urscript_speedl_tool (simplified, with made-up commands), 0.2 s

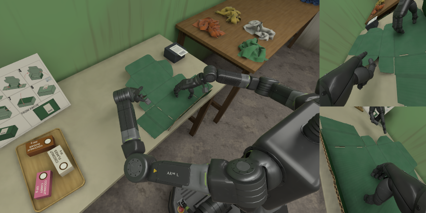R 224 847 737, -1 100 0, -99 -1 14, 60, tips 15 6 124, 21 80 125, 4 81 125, -12 83 122, -27 85 109. L -55 798 622, 2 100 8, -19 8 -98, 0, tips 40 -83 86, 27 -144 97, 5 -29 78, -8 -25 75, -21 -40 106. Base. Camera 1644, 8 79 61, 100 -10 0

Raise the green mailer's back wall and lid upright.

right: speedl(in_tool([0.000, 0.000, 0.000, 0.00, 0.00, 0.00]), a=5)
right: rq_move(136)
right: set_thumb([0.000, -0.005, 0.002])
right: set_index([0.000, 0.000, 0.000])
right: set_middle([0.000, 0.005, 0.002])
right: set_ring([0.000, 0.000, 0.000])
right: set_little([0.000, 0.000, 0.000])
left: speedl(in_tool([-0.192, 0.086, 0.043, 0.04, 0.00, -0.05]), a=5)
left: rq_move(255)
left: set_thumb([0.000, 0.000, 0.000])
left: set_index([0.000, 0.000, 0.000])
left: set_middle([0.000, -0.008, -0.014])
left: set_ring([0.000, -0.007, -0.017])
left: set_little([0.000, 0.010, -0.005])
set_base([0.000, 0.000, 0.00])
